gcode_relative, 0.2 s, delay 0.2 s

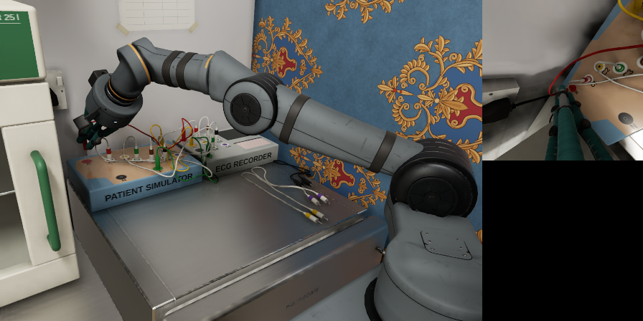R 809 177 116, 68 20 -70, -10 -93 -36, 13. Camera -55 392 451, 72 -56 -41, -60 -80 5

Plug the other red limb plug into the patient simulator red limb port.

G91 G1 X0.2 Y0.0 Z-1.7 A0.0 B0.0 C0.0 S7.0
